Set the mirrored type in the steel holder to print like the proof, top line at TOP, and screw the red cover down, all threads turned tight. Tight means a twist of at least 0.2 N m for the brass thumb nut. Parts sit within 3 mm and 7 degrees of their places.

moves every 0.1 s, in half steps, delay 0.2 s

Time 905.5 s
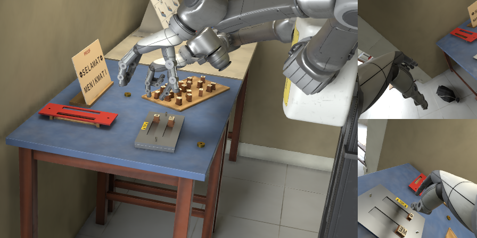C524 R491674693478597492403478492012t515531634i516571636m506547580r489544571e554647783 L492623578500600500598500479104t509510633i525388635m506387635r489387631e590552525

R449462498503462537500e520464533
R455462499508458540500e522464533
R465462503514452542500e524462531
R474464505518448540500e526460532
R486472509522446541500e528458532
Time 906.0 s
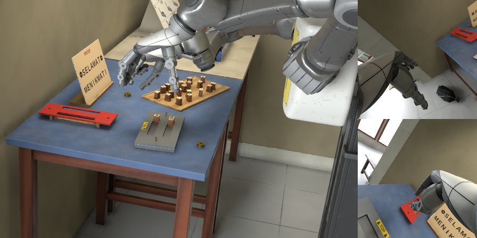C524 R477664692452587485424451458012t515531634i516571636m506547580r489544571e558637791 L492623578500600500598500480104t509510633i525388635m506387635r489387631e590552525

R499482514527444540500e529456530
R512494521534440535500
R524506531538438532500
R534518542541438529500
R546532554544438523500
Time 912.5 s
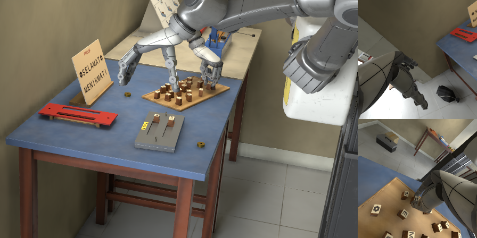C524 R545694790500600500588500452003t516536634i517563635m507547575r489544566e592603809 L492623579500600500598500479104t509510633i525388635m506387635r489387631e589552525

R490472469500496502500t501517495m500500497r500501497
R481486443500494502500t501516495m500500497r500501497e475498495
R471490419502492502500t501516495i502484494m500500497r500501498e453498489
R463488399501490504500t501515495i502486495m500501497e444508487
R458486385501488504500t501514495r500502499e434512483
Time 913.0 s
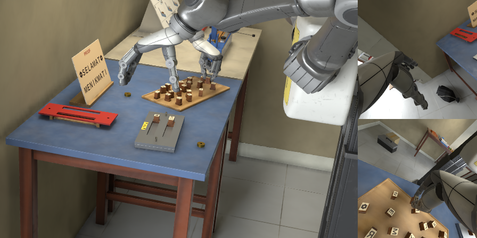C524 R541687779499600500590501456004t516535634i517563635m507547570r489545561e589601808 L492623579500600500598500480104t509510633i525388635m506387635r489387631e589552525

R457488379499486504500t501513496i502487496
R457492377499486504500t501513496
R455494377499488506500t501515496i502486495
R455496379501488506500t501514496
R457498379501486506500t501513496
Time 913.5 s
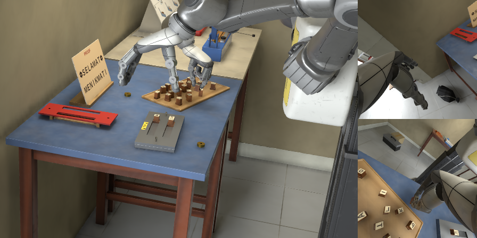C524 R529685748494600501594506467004t516535634i517563636m507548568r489547560e568605801 L492623579500600500598500479104t509510633i525388635m506387635r489387631e590552525

R457500379501486506500t501513496i502487496e400516429
R455502379499488506500t501512496i502488496e404512421
R455504377499488506500t501512496e403516413
R458508383501488506500t501512497i502488496
R462508392501488506500t501513497
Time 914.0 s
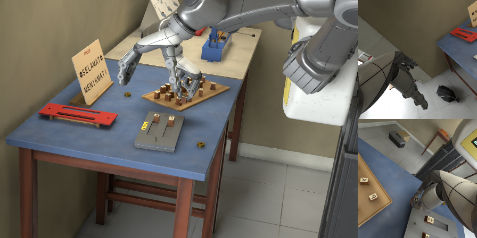C524 R517685715490599502597510478005t516535634i517563636m507548568r489547560e542609782 L492623578500600500598500480104t509510633i525388635m506387635r489387631e590552525

R469508412501490504500t501513496i502487495
R477506434499492504500t501513496i502488496
R486504458499496504500t501511496i502489496
R494502480t501512496
R497502493t501513496i502488496
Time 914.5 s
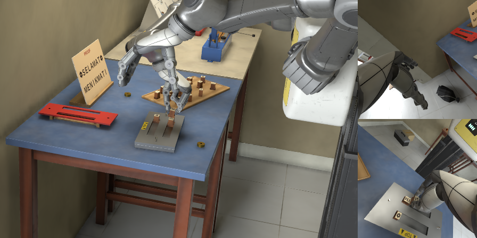C524 R509688694487599502598513487005t516535634i517563636m507548568r489547560e528613763 L492623578500600500598500480104t509510633i525388635m506387635r489387631e590552525

Rt501515496i502486495
Rt501517495i502484494
Rt501517495
R504498503500498500500t501516495
Rt501515495
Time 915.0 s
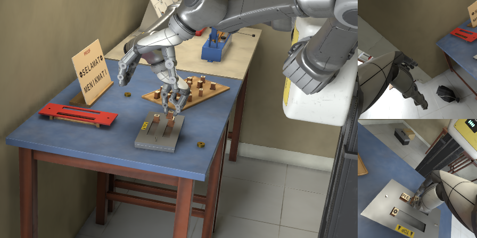C524 R508688693486599502598514487004t516536634i517563635m507548568r489547560e528613762 L492623578500600500598500480104t509510633i525388635m506387635r489387631e590552525

Rt501515496i503485495
R502504500t501514496
R502514500500504500500t501514495
R504520501t501514496i502486495
R504520503t500513496i501487495
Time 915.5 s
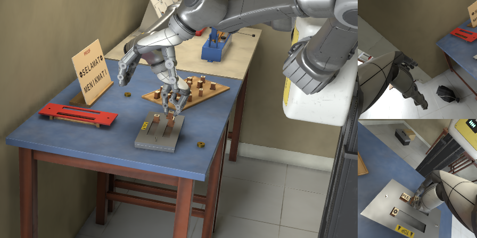C524 R508689693487599502598514486004t516535634i518563636m507548568r489547560e527614762 L492623578500600500598500480104t509510633i525388635m506387635r489387631e590552525

R504518503t501513496
R505514503498500502500t500513496i501488496
R508510502t501514496i502487496
R508506502t501515495i502486495
R504506501501500496500t501515496
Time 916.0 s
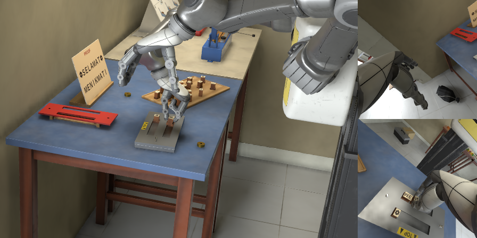C524 R509694693486599501598514486004t516535634i517563636m507548568r489547560e528617763 L492623578500600500598500479104t509510633i525388635m506387635r489387631e590552525

R499506504500500488500t501514496
R495506505497500483500t500513496i502487495
R495504505496500481500t501513496i502487496
R497502504497500485500t501513496
Rt501514496
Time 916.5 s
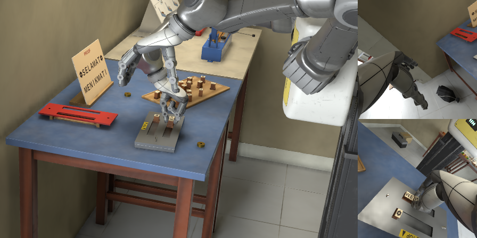C524 R509696694497600500599503485004t516535634i517563635m507548568r489547560e527620761 L492623578500600500598500480104t509510633i525388635m506387635r489387631e590552525

R502500500t500513496
Rt500512497i502488496
Rt500511497i502489496
Rt500511497
Rt500511497i501490497
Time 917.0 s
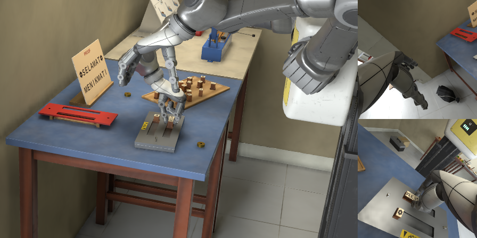C524 R508696694500600500599500485005t516535634i517563636m507548568r489547560e527621760 L492623578500600500598500480104t509510633i525388635m506387635r489387631e590552525

R503500505t500511497
Rt501512496i502489496
Rt500511497
Rt500510497i502490497
Rt501513496i502488496
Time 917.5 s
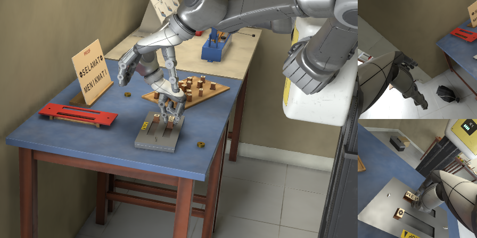C524 R509696694500600500599500485005t516535634i517563636m507548568r489547560e527621760 L492623578500600500598500480104t509510633i525388635m506387635r489387631e590552525

Rt500510497i501490497
R502498502t500503499i500497499
Rt500499500i500500499
Ri500501500
Rt500499500
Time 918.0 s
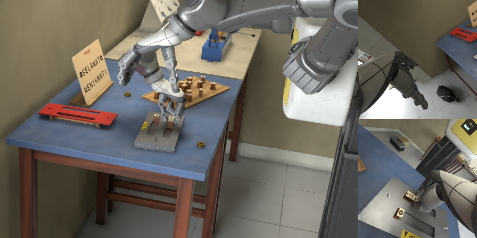C524 R508696694500600500599500485006t516534634i517564636m507548568r489547560e527621760 L492623578500600500598500480104t509510633i525388635m506387635r489387631e590552525

Rt500499500i500501500
Rt500497500i500503500
Rt499496500i499506500m500499503r500498503
Ri499505500m500500505r500497507
Rt500499500m500497506r500497507
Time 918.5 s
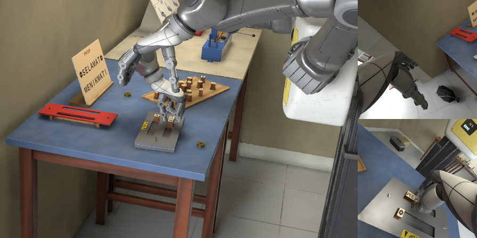C524 R508696694500600500599500485011t515531634i517568636m507548569r489546561e527621760 L492623578500600500598500480104t509510633i525388635m506387635r489387631e590552525

R502496500t500501500m500499507r500499506
R502488500m500501505r500500504
R504476503i500499500m500501504r500500503
R504462503
R503458505500502500500m500500502
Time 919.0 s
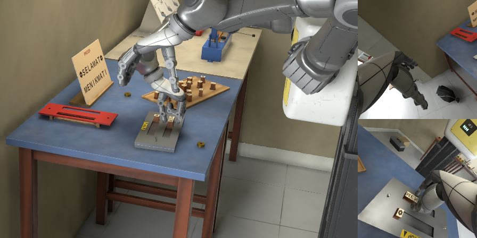C524 R508694694500600500599500485013t515530634i516571636m507547577r489544570e527620760 L492623578500600500598500480104t509510633i525388635m506387635r489387631e590552525

R508468520500510500500m500500502
R516484542500522500500
R525492570500536500500
R532492592500546500500
R539490612500556500500
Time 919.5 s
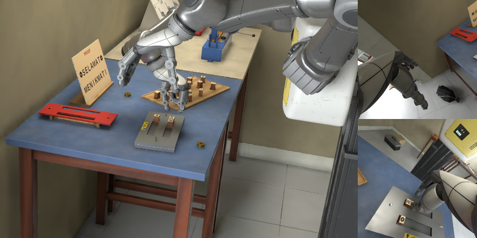C524 R511687702500600500596500471012t515530634i516571636m507547580r489544571e533616771 L492623578500600500598500479104t509510633i525388635m506387635r489387631e590552525

R541492619498562498500
R543496623498564498500
R543498623500564500500e631472590
R543498623500564500500
R541500622500564500500
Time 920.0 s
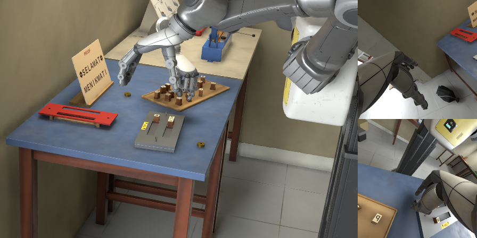C524 R521686733500600500566500425012t515530634i516571636m507547580r489544571e564611799 L492623579500600500598500480104t509510633i525388635m506387635r489387631e590552525

R541504622500564500500
R541506620500562500500
R538508614500558500500
R535508601500554500500
R527508579502542500500
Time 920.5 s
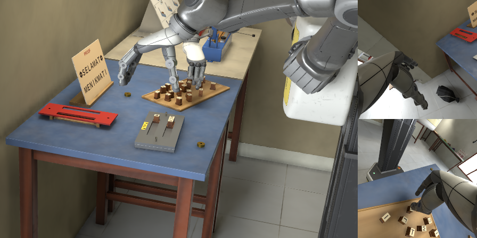C524 R531687765500600499514499401012t515530634i516571636m507547580r489544571e598603810 L492623579500600500598500479104t509510633i525388635m506387635r489387631e589552525

R520506555502530500500
R512502531502516500500
R507500514500508500500
hold
R500500500
